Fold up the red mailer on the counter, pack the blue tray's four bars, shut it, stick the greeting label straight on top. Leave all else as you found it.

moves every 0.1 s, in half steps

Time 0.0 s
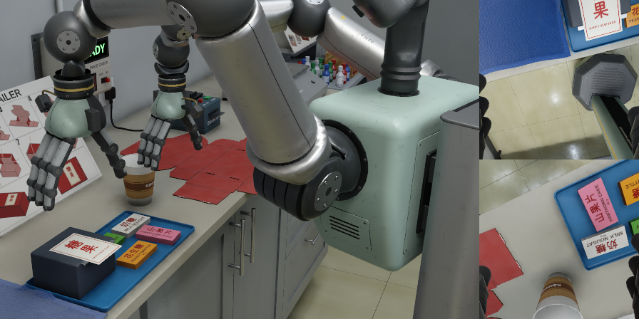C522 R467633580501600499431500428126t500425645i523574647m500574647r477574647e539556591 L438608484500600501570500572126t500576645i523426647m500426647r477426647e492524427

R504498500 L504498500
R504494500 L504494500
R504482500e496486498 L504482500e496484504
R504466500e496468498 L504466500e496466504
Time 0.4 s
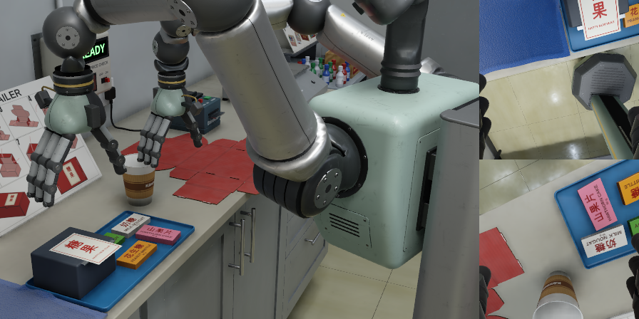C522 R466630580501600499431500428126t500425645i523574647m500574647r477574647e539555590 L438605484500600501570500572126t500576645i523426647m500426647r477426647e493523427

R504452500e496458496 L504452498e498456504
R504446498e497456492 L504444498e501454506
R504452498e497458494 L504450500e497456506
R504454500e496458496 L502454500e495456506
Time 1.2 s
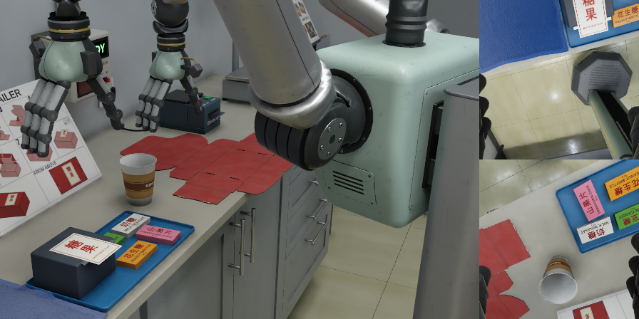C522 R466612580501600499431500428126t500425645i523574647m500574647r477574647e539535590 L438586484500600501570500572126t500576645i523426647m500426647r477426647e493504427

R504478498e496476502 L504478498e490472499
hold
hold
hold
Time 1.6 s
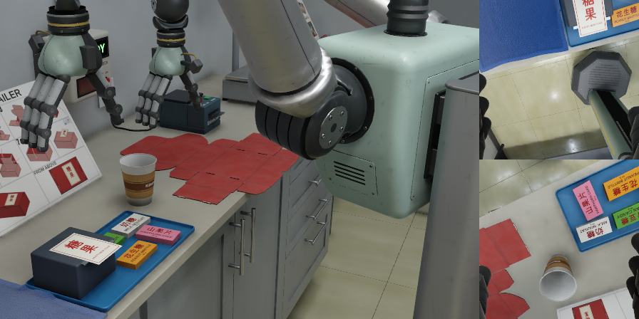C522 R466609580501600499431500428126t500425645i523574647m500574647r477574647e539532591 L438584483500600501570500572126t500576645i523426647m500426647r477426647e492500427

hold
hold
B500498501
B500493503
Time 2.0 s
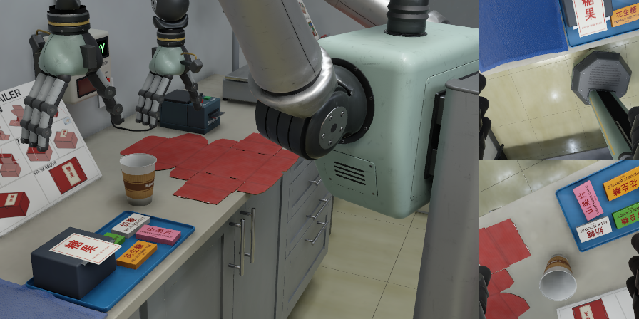C522 R467609580501600500431500427126t500425645i523574647m500574647r477574647e539532591 L438584483500600501569500572126t500576645i523426647m500426647r477426647e493500427

B501485505
R508498505 L508496505 B502476508
B502468512
B503461514
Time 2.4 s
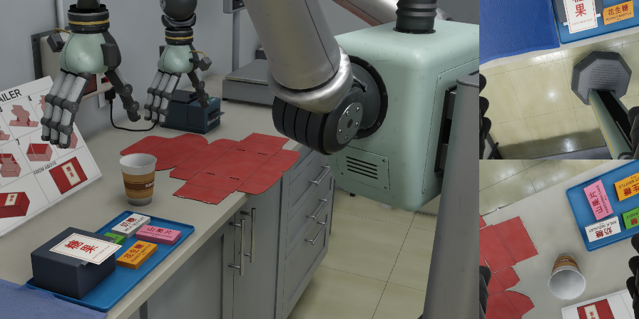C522 R470609584501600500433501426126t500425645i523574647m500574647r477574647e544532598 L445584487500600501568499574126t500576645i523426647m500426647r477426647e501500432

B503454516
B504448519
B504442522
B505438523
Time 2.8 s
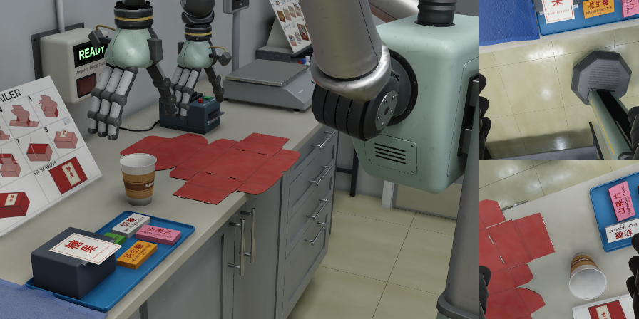C522 R481609597501600500438501422126t500425645i523574647m500574647r477574647e552532613 L462584499500600501563499578126t500576645i523426647m500426647r477426647e519500446

B505435523
B505432524
B505431525
B506431525
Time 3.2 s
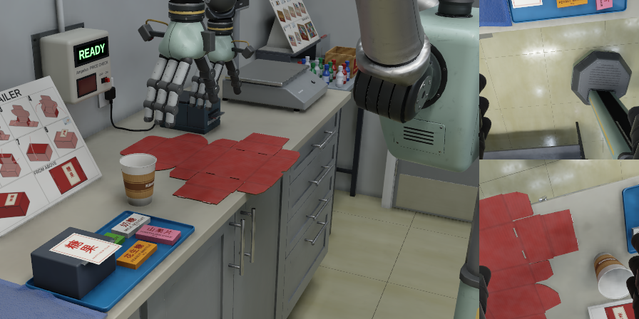C522 R493609614501600500444500417126t500425645i523574647m500574647r477574647e562532634 L481583514500600500557500582126t500576645i523426647m500426647r477426647e541500465

B506432525
B505434524
B505437523
B505441522
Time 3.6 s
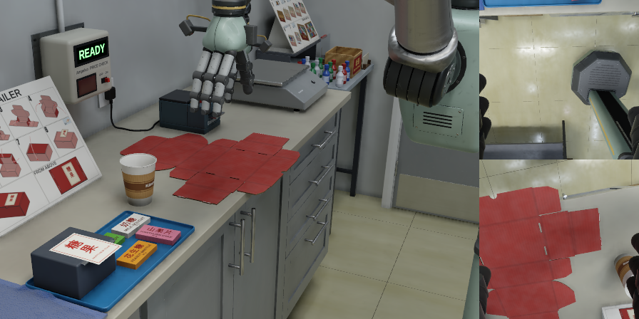C522 R502609630501600500450500413126t500425645i523574647m500574647r477574647e569532655 L498583530500600500550500586126t500576645i523426647m500426647r477426647e562500485

B504445520
B503450518
B503457516
B502465513
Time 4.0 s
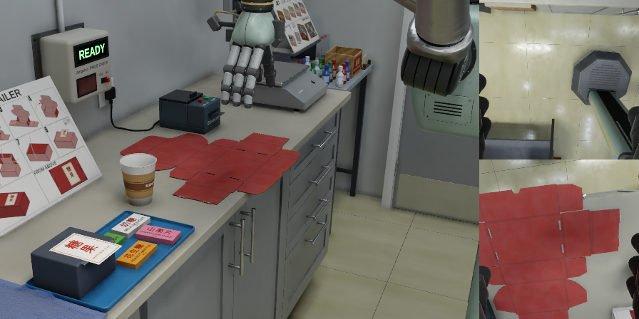C522 R508609641501600500455500411126t500425645i523574647m500574647r477574647e574532672 L508583541500600500546500589126t500576645i523426647m500426647r477426647e576500501

B502473510
B501480507
B501489504
hold
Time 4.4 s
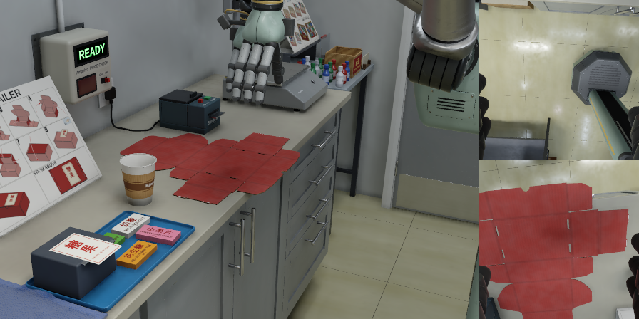C522 R511609647501600500457500410126t500425645i523574647m500574647r477574647e576532679 L513583547500600500544500590126t500576645i523426647m500426647r477426647e582500508

hold
R493522531499498510500e514496543
R489544571498498520500e528492583
R491552594496498524500e531506595
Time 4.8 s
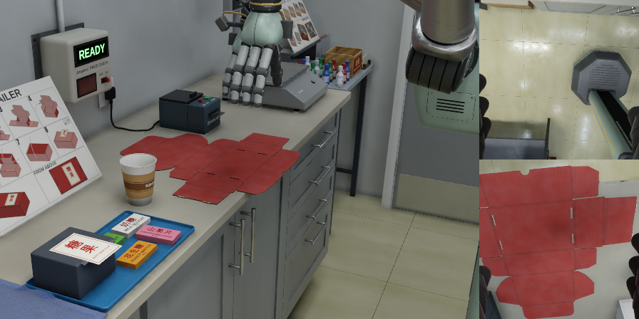C522 R508615655492600499458496409126t500425645i523574647m500574647r477574647e579531688 L513584545500600501544499590126t500576645i523426647m500426647r477426647e582500508

R491550594496496524500
R490552587498496524500
R486552581498496524500
R487552579498496522500
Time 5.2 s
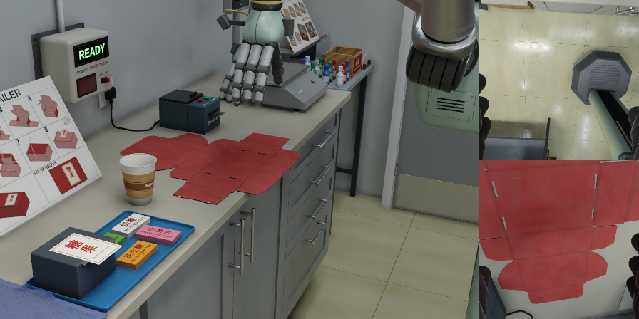C522 R504627675475597497462487408126t500425645i523574647m500574647r477574647e587537707 L513583546500600501544500590126t500576645i523426647m500426647r477426647e582500509

R486552583498498522500
R488554585498498524500
R490554587498496524500
R490552587498496524500
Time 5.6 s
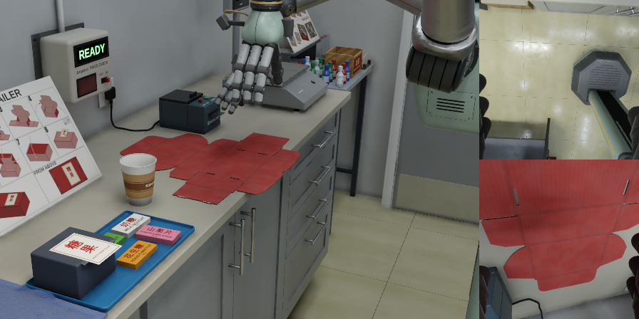C522 R501639693459591494467479408126t500425645i523574647m500574647r477574647e595547722 L513583546500600501544500590126t500576645i523426647m500426647r477426647e582500508

R489548579498498522500
R494528548499498514500
hold
R502498498
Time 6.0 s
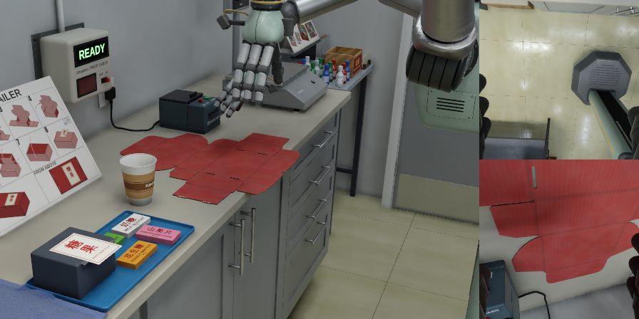C522 R499645701452587493470476408126t500425645i523574647m500574647r477574647e601554729 L513583546500600500544500590126t500576645i523426647m500426647r477426647e582500508

hold
hold
hold
R504498502
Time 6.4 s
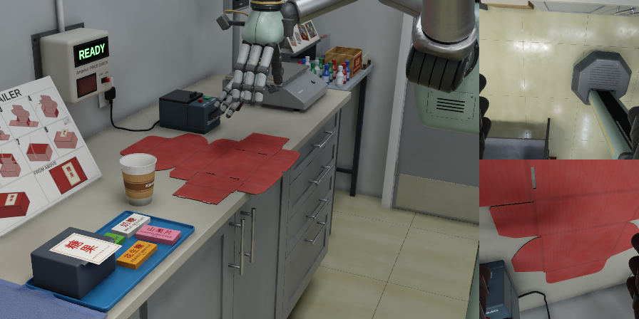C522 R499645701452587493470476408126t500425645i523574647m500574647r477574647e601554729 L513583546500600501544500590126t500576645i523426647m500426647r477426647e582500508

hold
R504496500
hold
hold
hold
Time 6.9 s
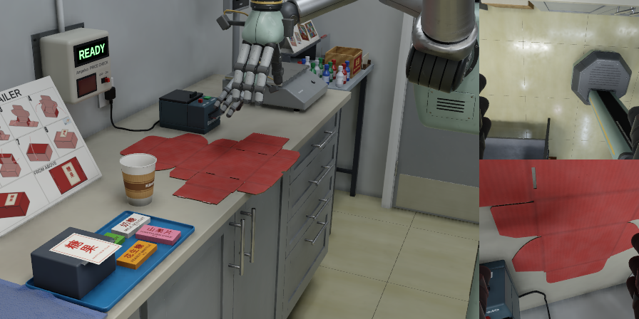C522 R499644701452587493470476408126t500425645i523574647m500574647r477574647e601554730 L513583546500600500544500590126t500576645i523426647m500426647r477426647e582500508

hold
L502500498502496500500
L499500494504492502500
L495502489506486503500
L491504485510478503500
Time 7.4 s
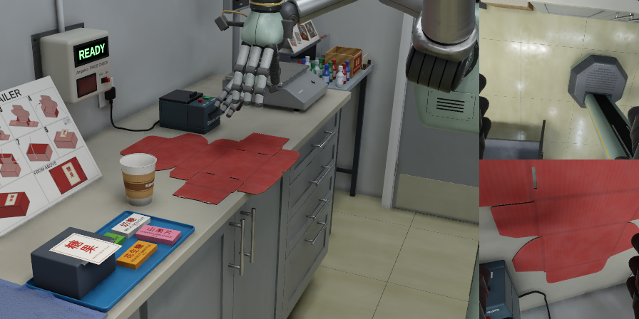C522 R499645701452587493470476408126t500425645i523574647m500574647r477574647e601554730 L512584545499600502540498592126t500576645i523426647m500426647r477426647e582502506

L490506481512472503500
L486510477514468503500
L482514474518462504500e500534460
L480518474520456502500e500540456
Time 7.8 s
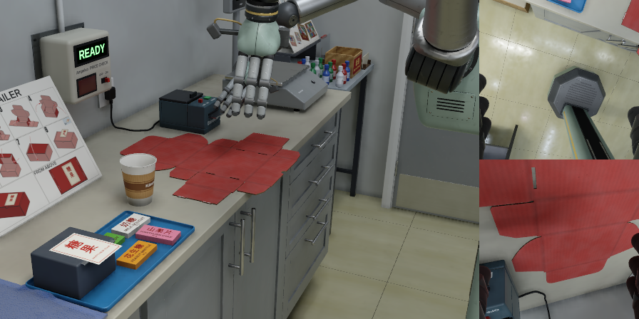C522 R499644701452587493470476408126t500425645i523574647m500574647r477574647e601554730 L509586541495599512519489598126t500576645i523426647m500426647r477426647e583509497

L480524476522452498500e497550451
L478532478524450496500e493560449
L474540481527446494500
L473546489529444489500
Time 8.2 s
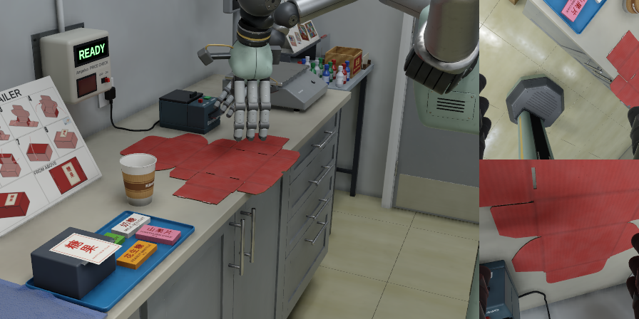C522 R499645701452587493470476408126t500425645i523574647m500574647r477574647e601554730 L503592536490596527482471594126t500576645i523426647m500426647r477426647e582522486

L472552497530442485500
L469558507530442483500
L468564519530442479500e467594467
L467568533531444473500e456604472
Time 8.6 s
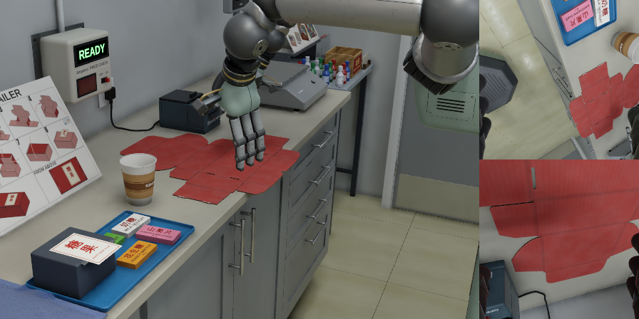C522 R499644701452587493470476408126t500425645i523574647m500574647r477574647e601554730 L494606537486588546435457563126t500576645i523426647m500426647r477426647e577541477

L467572549531446469500e447600487
L468572565527448464500e440596498
L468570581526450462500e435592510
L471564598524454462500e430586522
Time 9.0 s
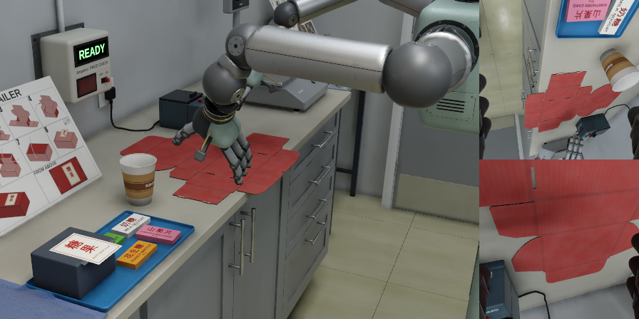C522 R499644701452587493470476408126t500425645i523574647m500574647r477574647e601554730 L487620548488580558410466527126t500576645i523426647m500426647r477426647e565562476

L474560608518456459500
L479552619514460459500
L482546625512464461500e421558555
L488538631508466461500e415540566
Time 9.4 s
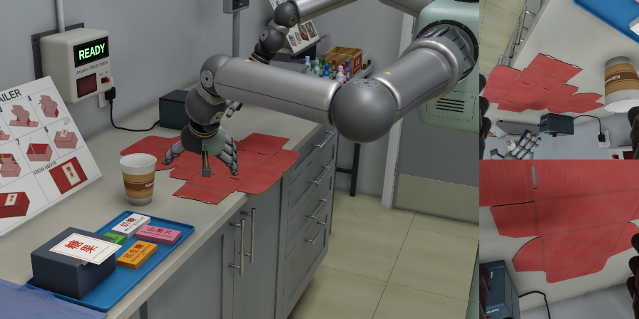C522 R499644701452587493470476408126t500425645i523574647m500574647r477574647e601554730 L481635577494575566401500490126t500576645i523426647m500426647r477426647e548577486

L492526632501468464500e419526575
L498524630497468468500e424518579
L500516625495470471500e426506585
L503510621492470475500e431496590
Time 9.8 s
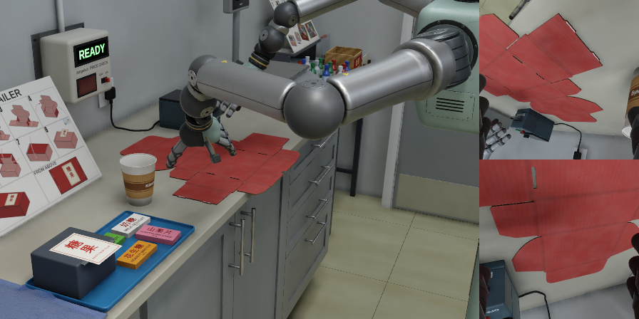C522 R499645701452587493470476408126t500425645i523574647m500574647r477574647e601554730 L479640605498576565409526467126t500576645i523426647m500426647r477426647e531581503

L505504613490470479500e439486591
L505502601490472483500e447476589
L506498591487472487500e451468592
L502494581487472493500e462464587
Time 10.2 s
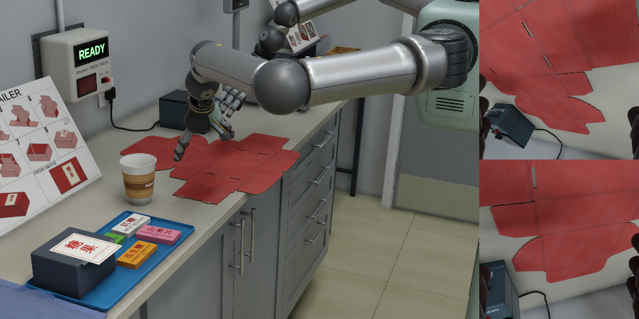C522 R499645701452587493470476408126t500425645i523574647m500574647r477574647e601553730 L480642628496582558423535446126t500576645i523426647m500426647r477426647e520576522

L501490570488474497500e470462580
L498488562490476499500e477460574
L497486552492476501500e485458571
Re494502497 L496486544492478503500e492462566
